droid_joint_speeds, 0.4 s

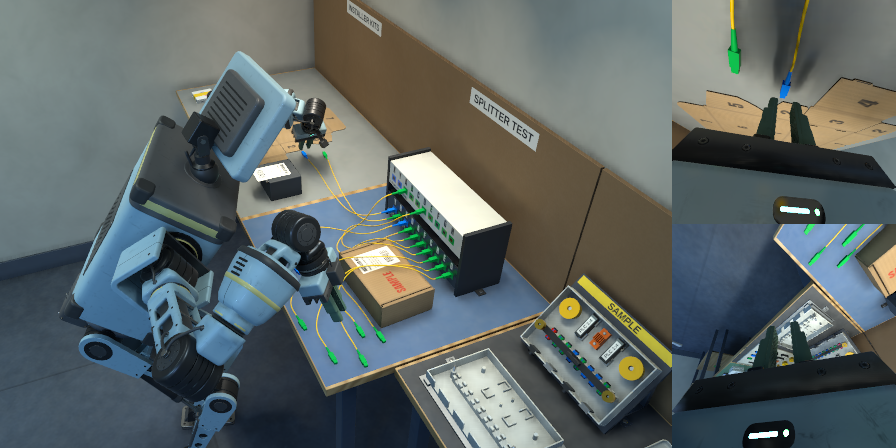R joints 157 75 -85 115 -85 108 -125, 449 -417 271, 37 -10 -92, 29 96 1, 19. L joints 145 87 -113 101 -114 104 -59, 396 638 48, -17 46 -87, -94 -35 0, 19. Torso joints 300. Base. Camera 391 -1278 1149, 5 79 -61, 100 -6 0

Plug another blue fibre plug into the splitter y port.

[0.00, 0.00, 0.00, 0.00, 0.00, 0.00, 0.00, 0.82, -0.08, -0.01, -0.03, -0.01, -0.01, -0.10, 0.05, 0.83, 0.000, 0.000, 0.000, 0.000]
